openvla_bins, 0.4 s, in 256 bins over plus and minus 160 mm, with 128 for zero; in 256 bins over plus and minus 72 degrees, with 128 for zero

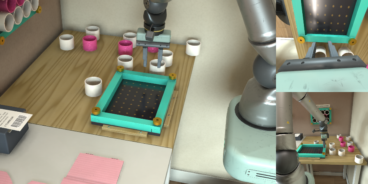R 49 -100 1349, -3 83 55, -99 -9 7, 37. Camera 747, 3 -83 -55

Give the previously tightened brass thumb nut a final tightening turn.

158 133 122 129 75 93 85
